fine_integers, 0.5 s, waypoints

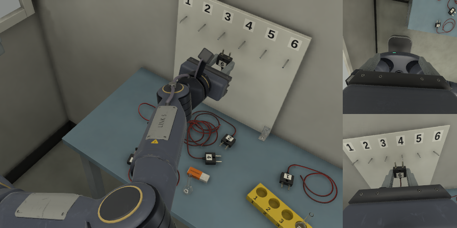R 637 -402 289, 98 -6 -20, -7 -100 -2, 34. L 306 20 394, 0 0 -100, 0 -100 0, 110. Camera 7 -596 853, 57 30 -77, 51 -86 4
63712,-40185,28907,24107,-1039,19764,3388,30571,2003,39363,-31404,1,34,11000

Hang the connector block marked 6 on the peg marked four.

66322,-41802,29053,23417,-540,20110,0,30574,2018,39383,-31408,4,13,11000
